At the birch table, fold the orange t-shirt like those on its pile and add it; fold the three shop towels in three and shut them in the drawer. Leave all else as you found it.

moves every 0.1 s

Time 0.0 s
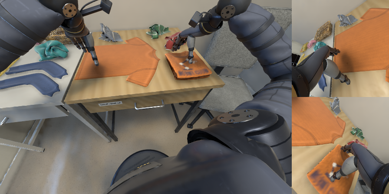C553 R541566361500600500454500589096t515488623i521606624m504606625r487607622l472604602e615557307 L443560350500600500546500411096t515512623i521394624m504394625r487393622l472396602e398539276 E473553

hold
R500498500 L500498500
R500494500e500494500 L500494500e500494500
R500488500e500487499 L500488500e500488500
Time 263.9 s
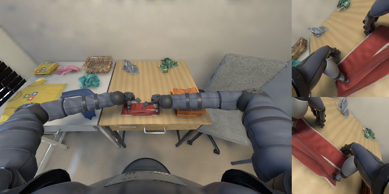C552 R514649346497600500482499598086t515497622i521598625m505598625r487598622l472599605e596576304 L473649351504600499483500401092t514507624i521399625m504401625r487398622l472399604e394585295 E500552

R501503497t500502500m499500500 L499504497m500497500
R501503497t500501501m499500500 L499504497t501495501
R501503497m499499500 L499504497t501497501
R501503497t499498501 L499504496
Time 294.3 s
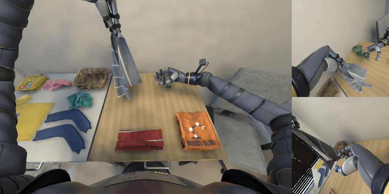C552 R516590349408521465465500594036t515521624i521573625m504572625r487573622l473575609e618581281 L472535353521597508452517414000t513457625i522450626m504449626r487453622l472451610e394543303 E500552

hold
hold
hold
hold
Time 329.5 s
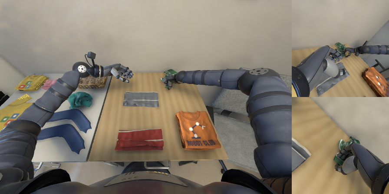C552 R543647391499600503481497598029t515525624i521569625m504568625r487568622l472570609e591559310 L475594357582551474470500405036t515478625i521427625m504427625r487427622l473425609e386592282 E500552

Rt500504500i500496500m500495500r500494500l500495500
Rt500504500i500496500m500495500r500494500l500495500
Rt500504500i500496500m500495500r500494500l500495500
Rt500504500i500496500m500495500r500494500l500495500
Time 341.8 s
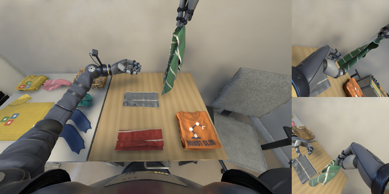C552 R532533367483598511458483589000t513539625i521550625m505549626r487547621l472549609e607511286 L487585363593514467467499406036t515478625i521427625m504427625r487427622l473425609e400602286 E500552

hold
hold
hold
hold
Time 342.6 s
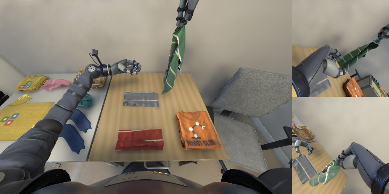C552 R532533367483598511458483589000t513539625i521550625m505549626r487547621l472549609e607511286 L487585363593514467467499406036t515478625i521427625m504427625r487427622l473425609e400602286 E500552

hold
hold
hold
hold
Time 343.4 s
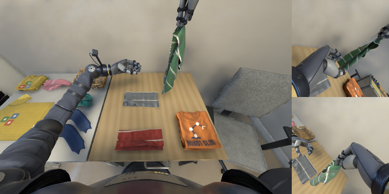C552 R532533367483598511458483589000t513539625i521550625m505549626r487547621l472549609e607511286 L487585363593514467467499406036t515478625i521427625m504427625r487427622l473425609e400602286 E500552

hold
hold
hold
hold
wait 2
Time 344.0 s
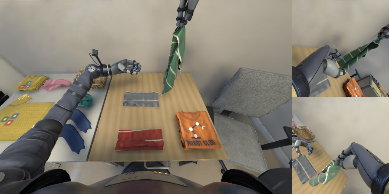C552 R532533367483598511458483589000t513539625i521550625m505549626r487547621l472549609e607511286 L487585363593514467467499406036t515478625i521427625m504427625r487427622l473425609e400602286 E500552

hold
hold
hold
hold
R499500500500503500500
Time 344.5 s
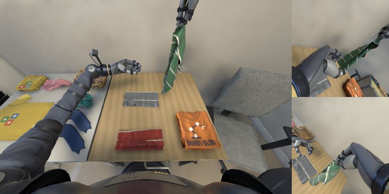C552 R532533367483598511458483589000t513539625i521550625m505549626r487547621l472549609e607511286 L487585363593514467467499406036t515478625i521427625m504427625r487427622l473425609e400602286 E500552

R499500501500506500500 L501499499500499499500
R497499501501509499500 L502499499500498499500
R496499501501511499500 L503499499500498499500
R496500501500512500500 L503499498500498499500
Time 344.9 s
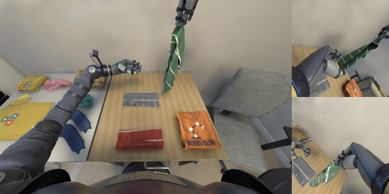C552 R531533367485598514469482594000t514539625i521550625m505549626r487547621l472549609e605508285 L488585362594513469469500405036t515478625i521427625m504427625r487427622l473425609e400602286 E500552

R497500502500513500500e490487498 L503499498500498500500
R497500502500513500500 L503499499500498500500
R496500502500512500500 L502498498500498499500
R496500502500512499500 L502499498500497499500
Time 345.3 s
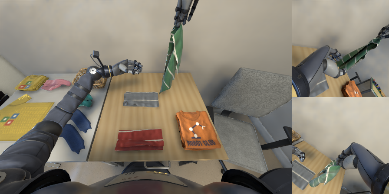C552 R530533368487598516488483598000t514539625i521550625m505549626r487547621l472549609e600503285 L489584362595512472472500404036t515478625i521427625m504427625r487427622l473425609e399603285 E500552

R497499502500513499500 L503499499
R496499502500513500500 L503499499500498499500
R497500503500512500500e484489500 L503498499500498499500e496498499
R497500503500512500500 L503499498500498499500
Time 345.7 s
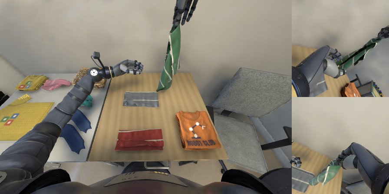C552 R529533370491598518507483598000t514539625i521550625m505549626r487547621l472549609e594499286 L490583361596511475475500403036t515478625i521427625m504427625r487427622l473425609e398603284 E500552

R496499502500513500500 L503498498500498499500
R496500502500513499500 L502499499500498500500
R496500502500512499500 L502499499500498500500
R497500502500512500500 L503499498500498499500
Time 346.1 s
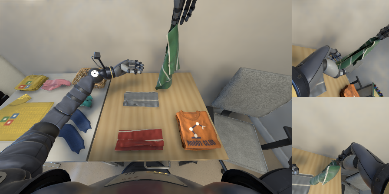C552 R527533371495598519526483595000t514539625i521550626m505549626r487547621l472549609e586495287 L492583361597510478478500402036t515478625i521427625m504427625r487427622l473425609e397602284 E500552

R497499502501513500500 L503499498500498499500
R496499502500513500500 L503499499500498499500
R496500502500512500500 L503499499500498499500
R496501502500512499500e479494503 L503499498499498499500
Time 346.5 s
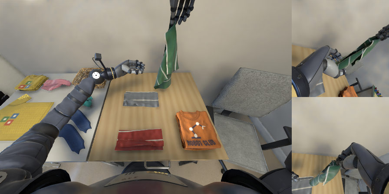C552 R526533372498598520544483588000t514539625i521550626m505549626r487547621l472549609e579493289 L493582361598508481481501402036t515478625i521427625m504427625r487427622l473425609e397603283 E500552

R497500503500513499500e478494503 L503499498499498500500
R496499502500513500500 L503498498500498500500
R496500502500512500500 L503498499501498499500
R497500503500512500500e482504508 L503499499500497499500
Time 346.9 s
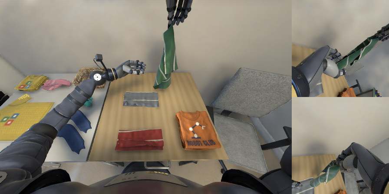C552 R524533373503598520560483578000t514540625i521551626m505549626r487547621l472549609e569491291 L494582360598508484484501401036t515478625i521427625m504427625r487427622l473425609e396602283 E500552

R497500503500512500500e484507511 L503500499
R497500502500510500500 L502499499500499500500
R498500501500507499500 L502499499500499500500
R499500500500504499500
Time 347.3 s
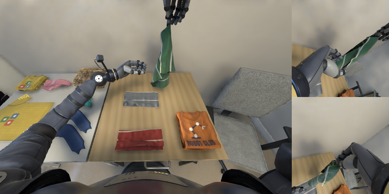C552 R523533374506598519572482568000t515540625i521551626m505549626r487547621l472549609e563493294 L495582360599507487487500401036t515478625i521427625m504427625r487427622l473425609e395602282 E500552

R500500499500501500500
hold
hold
hold
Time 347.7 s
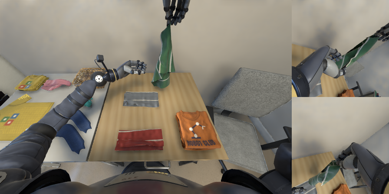C552 R523533374506598519572483567000t515540625i521551626m505549626r487547621l472549609e563494294 L495582360599507487487500401036t515478625i521427625m504427625r487427622l473425609e395602282 E500552

hold
hold
hold
hold
hold
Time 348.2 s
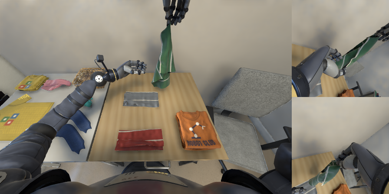C552 R523533374506598519572483567000t515540625i521551626m505549626r487547621l472549609e563494294 L495582360599507487487500401036t515478625i521427625m504427625r487427622l473425609e395602282 E500552

hold
hold
hold
L504501499500498500500
L509503497500496499500
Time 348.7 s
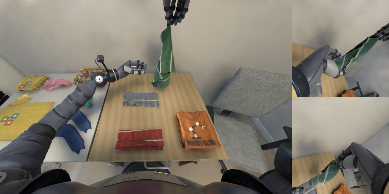C552 R523533374506598519572482567000t515540625i521551626m505549626r487547621l472549609e563494294 L496582360599507488488500401036t515478625i521427625m504427625r487427622l473425609e395601283 E500552

L513504495500495499500
L517505494500494499500
L519504494500494499500
L519504494500493499500
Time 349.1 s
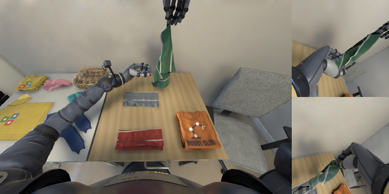C552 R523533374506598519572482567000t515540625i521551626m505549626r487547621l472549609e563494294 L503584358600506496496500400036t515478625i521427625m504427625r487427622l473425609e399605282 E500552

L518503496500492500500
L518503498500492500500
L519502499500494499500
L519501500
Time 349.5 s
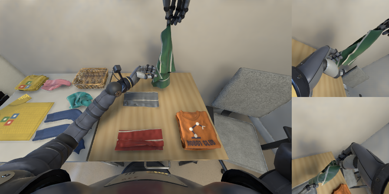C552 R523533374506598519572483567000t514540625i521551626m505549626r487547621l472549609e563494294 L511585357600505507507500400036t515478625i521427625m504427625r487427622l473425609e414618277 E500552

L519501501500498500500
L518501501
L515501501500498500500
L511500501
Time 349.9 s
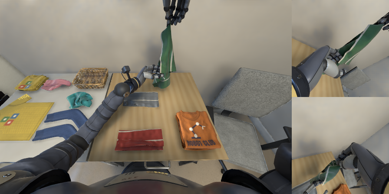C552 R523533374506598519572483567000t514540625i521551626m505549626r487547621l472549609e563494294 L519585357599504510510500400036t515478625i521427625m504427625r487427622l473425609e424621277 E500552

hold
L501500500
hold
hold
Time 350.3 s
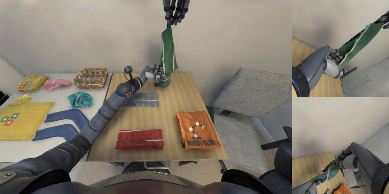C552 R523533374506598519572482567000t514540625i521551626m505549626r487547621l472549609e563494294 L520585358599504510510500401036t515478625i521427625m504427625r487427622l473425609e426622277 E500552

hold
hold
hold
hold
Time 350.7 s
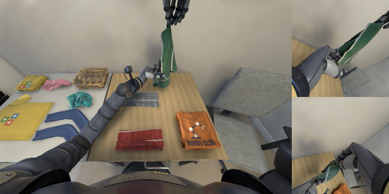C552 R523533374506598519572483567000t514540625i521551626m505549626r487547621l472549609e563494294 L520585358599504510510500401036t515478625i521427625m504427625r487427622l473425609e426622277 E500552

hold
hold
hold
hold
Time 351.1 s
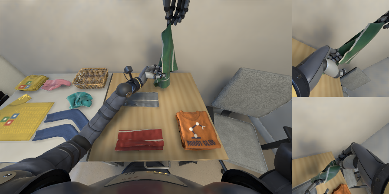C552 R523533374506598519572483567000t514540625i521551626m505549626r487547621l472549609e563494294 L520585358599504510510500401036t515478625i521427625m504427625r487427622l473425609e426622277 E500552

hold
hold
hold
hold
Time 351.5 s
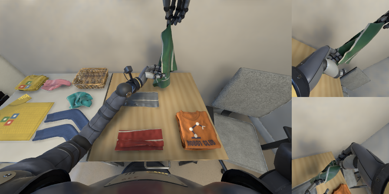C552 R523533374506598519572483567000t514540625i521551626m505549626r487547621l472549609e563494294 L520585358599504510510500401036t515478625i521427625m504427625r487427622l473425609e426622277 E500552

hold
hold
hold
hold
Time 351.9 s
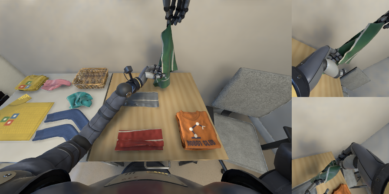C552 R523533374506598519572483567000t514540625i521551626m505549626r487547621l472549609e563494294 L520585358599504510510500401036t515478625i521427625m504427625r487427622l473425609e426622277 E500552

hold
hold
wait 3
Lt500498500i500501500m500501500r500501500
L501499501t500494500i500505500m500505500r500505500l500504500
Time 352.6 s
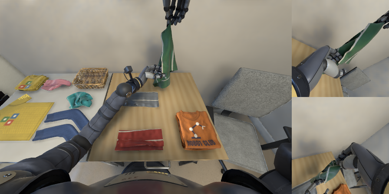C552 R523533374506598519572483567000t514540625i521551626m505549626r487547621l472549609e563494294 L520585358599504510510500401036t515478625i521428625m504428625r487427622l473425609e426622277 E500552

L501499503r500505500
L502500503t500495500i500505500m500505500r500505500l500504500
L502500503t500495500i500505500m500505500r500506500l500505500
L502499503t500496500i500505500m500505500r500505500l500505500
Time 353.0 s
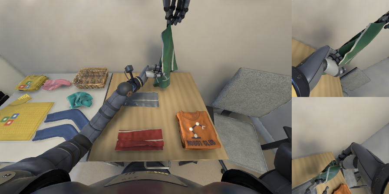C552 R523533374506598519572483567000t514540625i521551626m505549626r487547621l472549609e563494294 L521585359599505510510500401023t515471625i521434625m504434625r487434622l472430609e427621278 E500552

L502499503t500496500i500505500m500505500r500506500l500505500
L502499503t500495500i500505500m500505500r500506500l500505500
L501499503i500505500m500505500r500506500l500506500
Lt500495500i500506500m500505500r500506500l500506500
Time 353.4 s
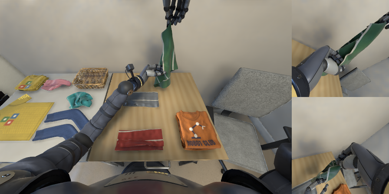C552 R523533374506598519572483567000t514540625i521551626m505549626r487547621l472549609e563494294 L522585360599504510510500401011t515466625i521440626m504440625r487441622l472437610e427621279 E500552

Lt500495500i500506500m500505500r500506500l500506500
L500500500t500495500i500506500m500505500r500506500l500506500
Lt500495500i500506500m500505500r500506500l500506500
Lt499495500i500506499m500505500r500506500l500506500
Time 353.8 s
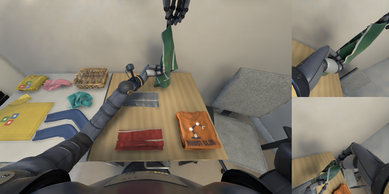C552 R523533374506598519572483567000t514540625i521551626m505549626r487547621l472549609e563494294 L522585361599505510510500401000t515461625i521446626m504447626r487449622l472445610e427621279 E500552

Lt500493499i500507498m500506499l501506500
Lt500493499m500506500
Lt501494498i499504498m500502499
Lt501486495i499509497m501503498
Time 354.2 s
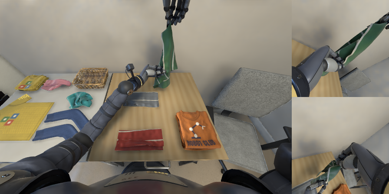C552 R523533374506598519572483567000t514540625i521551626m505549626r487547621l472549609e563494294 L522585361599504510510500401000t515460626i521448626m504451626r487453622l473451610e427621279 E500552

Lt502478491i498513495m501505496
Lt503476490i498515494m501507496
hold
hold
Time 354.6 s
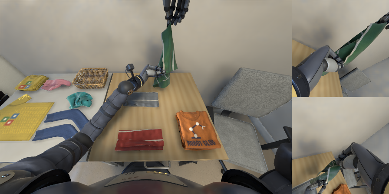C552 R523533374506598519572483567000t514540625i521551626m505549626r487547621l472549609e563494294 L522585360599504510510500401000t513458625i518449626m504450625r487453622l473451610e427621279 E500552

Lm500506497
Lt504478491
hold
hold
hold
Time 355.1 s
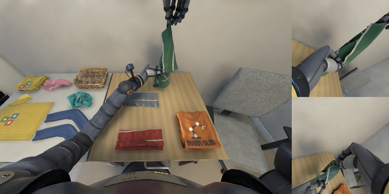C552 R523533374506598519572483567000t514540625i521551626m505549626r487547621l472549609e563494294 L522585360599504510510500401000t513458625i517449626m503451625r487453622l473451610e427621279 E500552

hold
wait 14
R501500500500497500500 L496496501500501503500e490493508
R502500499500494501500 L491491501501502507500
R503499498501491501500 L485486502501503510500
